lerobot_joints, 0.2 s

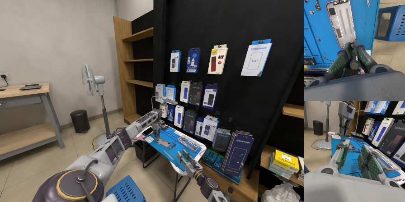R joints 38 -10 -56 49 134 -21 70, 627 330 81, 38 92 -4, 93 -38 0, 34. L joints 55 48 -38 48 57 -91 -85, 651 609 73, 1 0 -100, -96 -27 -1, 9. Torso joints 44. Camera 89 71 690, 64 69 -34, 73 -68 0
{"right_j1.pos": 38.4, "right_j2.pos": -10.5, "right_j3.pos": -56.0, "right_j4.pos": 49.3, "right_j5.pos": 134.0, "right_j6.pos": -20.5, "right_j7.pos": 70.0, "right_grip.pos": 31, "left_j1.pos": 55.0, "left_j2.pos": 48.1, "left_j3.pos": -38.2, "left_j4.pos": 48.2, "left_j5.pos": 57.3, "left_j6.pos": -91.0, "left_j7.pos": -85.1, "left_grip.pos": 8, "t1.pos": 43.6}

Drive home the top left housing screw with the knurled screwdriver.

{"right_j1.pos": 38.4, "right_j2.pos": -10.5, "right_j3.pos": -56.0, "right_j4.pos": 49.2, "right_j5.pos": 134.0, "right_j6.pos": -20.6, "right_j7.pos": 70.0, "right_grip.pos": 31, "left_j1.pos": 54.7, "left_j2.pos": 47.7, "left_j3.pos": -37.6, "left_j4.pos": 47.7, "left_j5.pos": 56.7, "left_j6.pos": -90.9, "left_j7.pos": -79.0, "left_grip.pos": 0, "t1.pos": 43.5}
